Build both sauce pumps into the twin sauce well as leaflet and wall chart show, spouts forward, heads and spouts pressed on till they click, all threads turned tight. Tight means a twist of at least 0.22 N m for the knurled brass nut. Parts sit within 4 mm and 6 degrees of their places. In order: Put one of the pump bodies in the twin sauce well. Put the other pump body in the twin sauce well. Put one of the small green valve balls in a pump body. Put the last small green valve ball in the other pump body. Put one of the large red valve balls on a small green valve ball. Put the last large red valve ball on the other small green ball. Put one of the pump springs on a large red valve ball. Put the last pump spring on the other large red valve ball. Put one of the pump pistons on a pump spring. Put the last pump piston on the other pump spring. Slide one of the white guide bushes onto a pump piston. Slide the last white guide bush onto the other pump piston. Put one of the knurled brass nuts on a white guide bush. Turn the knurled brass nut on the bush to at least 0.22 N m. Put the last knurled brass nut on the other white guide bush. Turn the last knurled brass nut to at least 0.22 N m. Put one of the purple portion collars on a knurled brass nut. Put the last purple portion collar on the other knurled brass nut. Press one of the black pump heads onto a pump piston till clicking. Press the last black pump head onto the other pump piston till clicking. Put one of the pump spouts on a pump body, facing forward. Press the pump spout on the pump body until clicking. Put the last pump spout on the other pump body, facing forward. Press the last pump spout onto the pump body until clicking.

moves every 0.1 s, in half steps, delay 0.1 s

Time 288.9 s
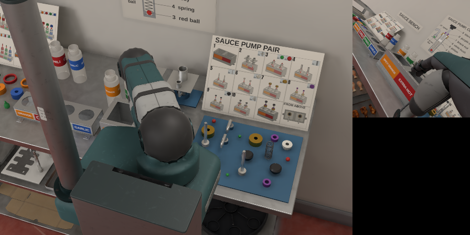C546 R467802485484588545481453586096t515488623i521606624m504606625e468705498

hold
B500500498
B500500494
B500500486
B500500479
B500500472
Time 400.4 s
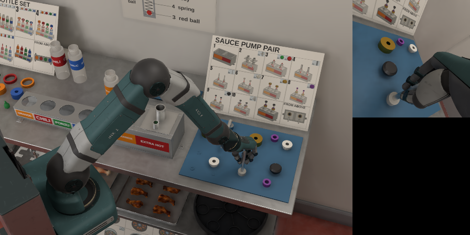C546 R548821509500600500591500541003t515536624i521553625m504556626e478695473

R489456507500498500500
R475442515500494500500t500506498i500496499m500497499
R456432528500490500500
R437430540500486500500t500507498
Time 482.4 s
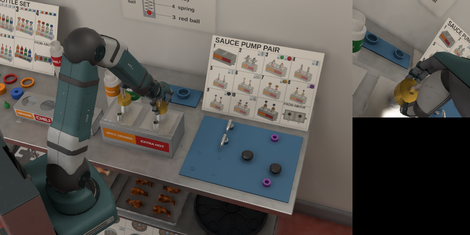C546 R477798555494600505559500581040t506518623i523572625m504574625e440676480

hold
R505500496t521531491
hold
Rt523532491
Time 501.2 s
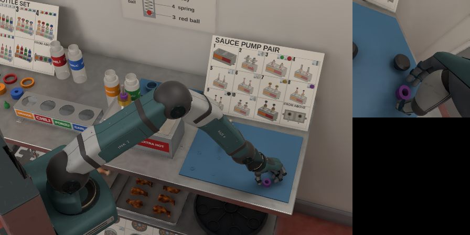C546 R568834496500600500596500530038t515520625i521573625m504573626e492710469

R500510500t500506500i500495500m500494500
Rt500505500i500495500m500494500
Rt500505500i500495500m500494500
Rt500506500i500495500m500494500
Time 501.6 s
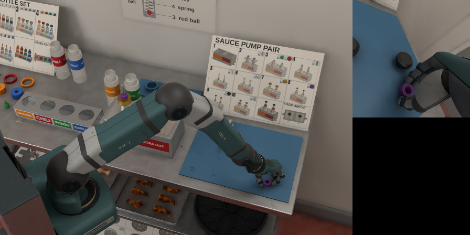C546 R568836496500600500596500530024t515527625i521567625m504565626e492712469

Rt500501500i499500500m500494500
Rt500505498i500498499m500499499
R500500500t501510497i500495498m500498498
Rt501514496i500493498m501498498
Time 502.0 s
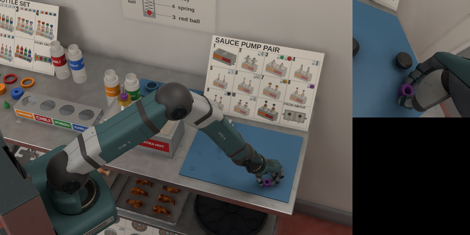C546 R568836496500600500595500530022t515528625i521566625m504563626e492712469

Rt501510498i500495499
Rt500509498i499494499m500496499
R500498500t500508498i499495499
R500486500t500507498m500496499
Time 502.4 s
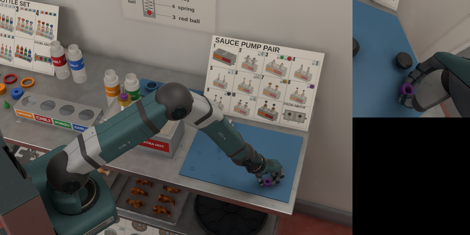C546 R568836496500600500595500530021t515529624i521566625m504564626e492712469

R497472501i500496499m501497499
R486454508500498500500t500506499
R470442519500494500500
R450432531500492500500t500506499i500497499
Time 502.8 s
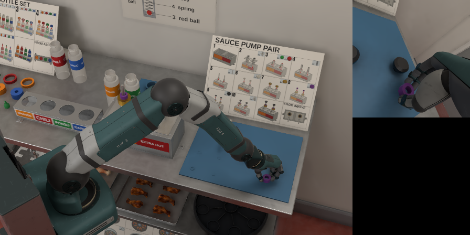C546 R567829498500600500595500531021t515528625i521565625m504564626e490708469

R435428540500488500500m500498499
R424430546499486502500
R420434550499486502500
R419436552499484502500
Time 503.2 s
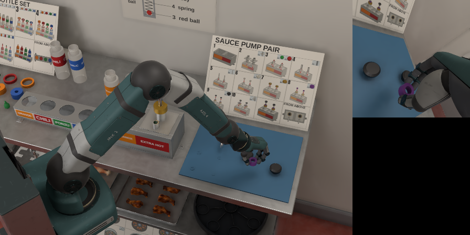C546 R554815506501600500592499539021t515528625i522565625m504564626e479695470

R418438554500484500500
R416440555499482502500
R414442556499482502500
R413444558499482502500
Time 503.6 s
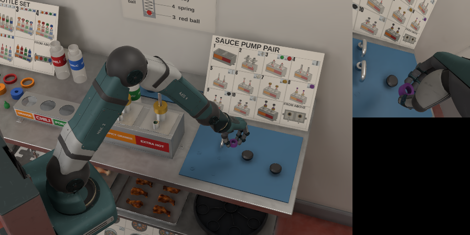C546 R537802516501600500587500549021t515528625i522566625m504564626e465684471

R411446557502480501500
R410446558499480502500
R410446558499478502500
R410450558499478502500
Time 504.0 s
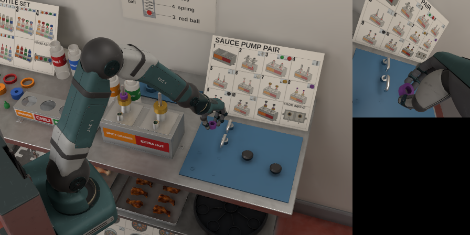C546 R520791527501600500579500561021t515528625i522566625m504564626e452676469

R409452560502478501500
R408452562502476501500
R405454563499476502500
R404460562499476502500
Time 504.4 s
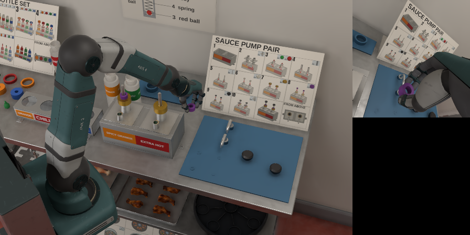C546 R502781538501600500568499573021t515528625i522566625m504564626e440672466

R404464562501476503500
R408472557502476501500
R418482554500478500500
R439500541500484500500
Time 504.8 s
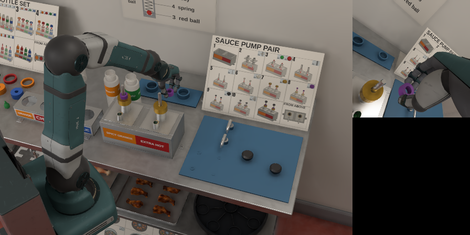C546 R485774550501600500555499584021t515528625i522566625m504564626e433670464

R459514527499490502500
R478514515
R490506506
R496500502502500501500
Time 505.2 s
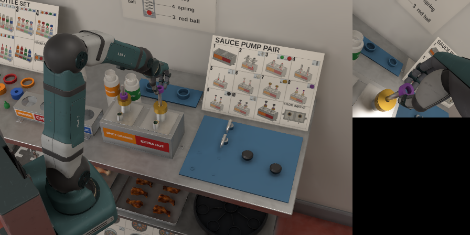C546 R478776554500600500549500587021t515528625i522566625m504564626e432670466

hold
R499502502
R498506499
R498510496
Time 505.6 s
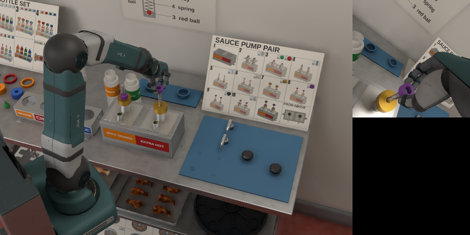C546 R478776555500600500550500587021t515528625i522566625m504564626e432670467

R500512496
R501514498
R500518500
R500522500
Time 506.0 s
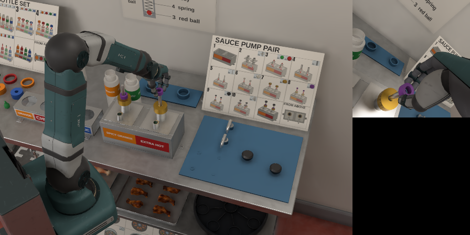C546 R478779554500600500550500587021t515528625i522566625m504564626e432670467

R500532500
R500542500
R500550500
R500546500
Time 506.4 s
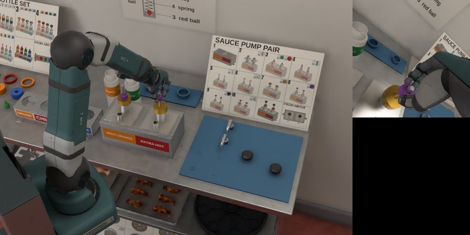C546 R477786554500600500550500587021t515528625i522566625m504564626e435672471

R501534498
R501522498
R500512500
hold
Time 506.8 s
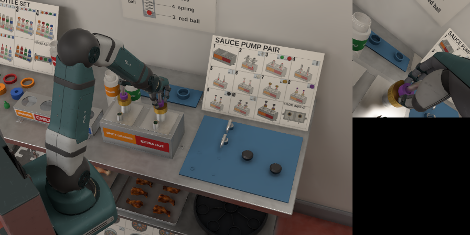C546 R478793554500600500550500587021t515528625i522566625m504564626e437674476

R500500500
hold
Rt501504499i500498500
Rt500501500i500499500m500499500
Rt500499500i500501500m500501500
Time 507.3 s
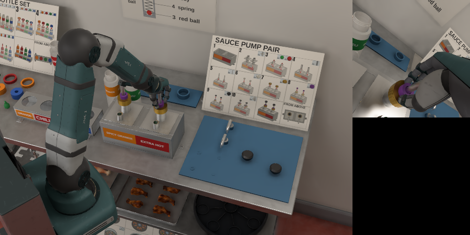C546 R477793554500600500550500587021t515528625i522566625m504564626e438674477

Rt500497500i500503500m500504500
Rt500495500i500505500m500506500
Rt500490500i500511500m500512500
Rt500492500i500507500m500509500
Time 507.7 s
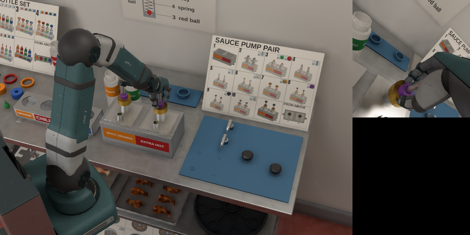C546 R477793554500600500550500587027t515526625i522569625m504567626e438674477

hold
Rm500501500
Ri499500500
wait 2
R500478500t500501500
